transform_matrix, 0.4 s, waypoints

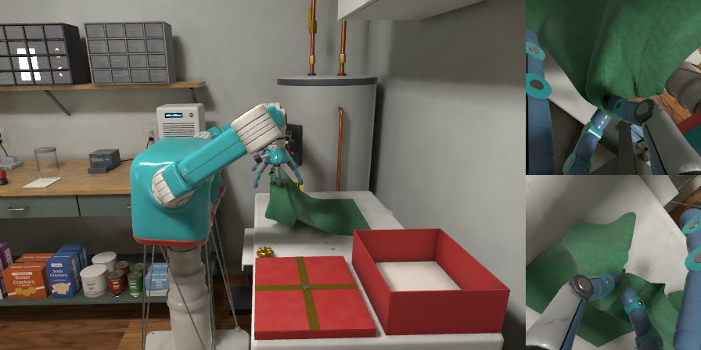R 359 -103 160, 4 0 -100, -1 100 0, 0, tips 0 -2 122, 75 0 122, 0 12 124, -76 0 122. L 356 86 162, 5 -1 -100, 1 -100 1, 1, tips 0 3 123, 82 0 119, 0 -12 123, -82 0 119. Base. Camera 306 -1214 529, 0 96 -29, 100 -1 -2
right matrix: -0.999 -0.010 0.042 0.359 -0.009 1.000 0.005 -0.103 -0.042 0.004 -0.999 0.160; gripper: 0.000; thumb: 0.000 -0.002 0.122; index: 0.075 0.000 0.122; middle: 0.000 0.012 0.124; ring: -0.076 0.000 0.122
left matrix: 0.999 0.007 0.050 0.356 0.007 -1.000 -0.009 0.086 0.050 0.010 -0.999 0.162; gripper: 0.001; thumb: 0.000 0.003 0.123; index: 0.082 0.000 0.119; middle: 0.000 -0.012 0.123; ring: -0.082 0.000 0.119
base: 0.000 0.000 0.000

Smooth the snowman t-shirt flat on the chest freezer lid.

right matrix: -0.992 -0.011 0.124 0.353 -0.011 1.000 0.008 -0.103 -0.124 0.007 -0.992 0.216; thumb: 0.000 0.032 0.087; middle: 0.000 -0.034 0.070
left matrix: 0.991 0.012 0.133 0.349 0.012 -1.000 -0.001 0.088 0.133 0.003 -0.991 0.217; gripper: 0.000; thumb: 0.000 -0.032 0.087; index: 0.084 0.000 0.117; middle: 0.000 0.032 0.071; ring: -0.085 0.000 0.117
base: 0.000 0.000 0.001
